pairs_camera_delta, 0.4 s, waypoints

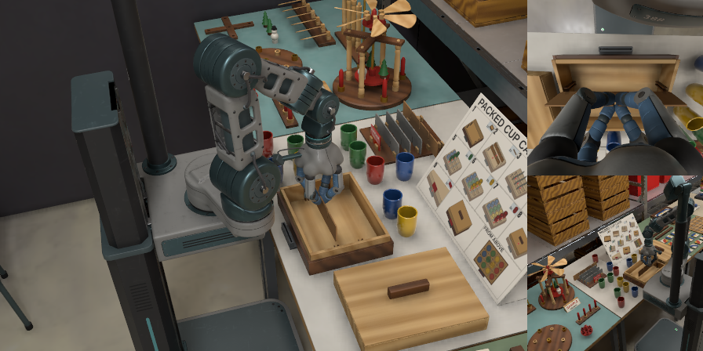R 135 48 1557, 7 78 62, 50 -57 65, 4, tips 0 -12 157, 12 0 157, 0 12 157, -12 0 157. Base. Camera 1142, -7 -78 -63

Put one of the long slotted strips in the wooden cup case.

position x=+3 y=+10 z=+9 grip=-4 thumb thumb_x=+0 thumb_y=+11 thumb_z=-6 index index_x=-17 index_y=+0 index_z=-10 middle middle_x=+0 middle_y=-17 middle_z=-10 ring ring_x=+16 ring_y=+0 ring_z=-9
